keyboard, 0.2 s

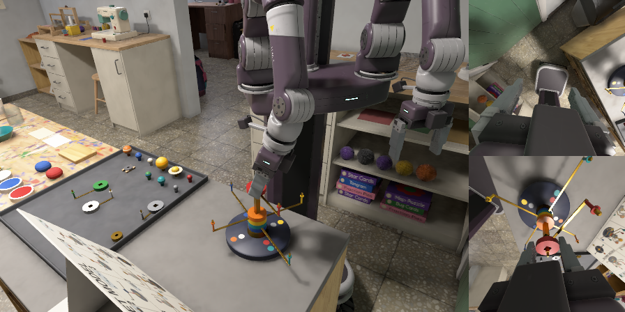R 35 451 610, -30 94 14, -42 1 -91, 47. L 409 403 657, 0 100 0, -99 0 -14, 94. Base. Camera 621, -3 51 86, 100 6 0

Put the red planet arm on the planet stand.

R> f15 x10
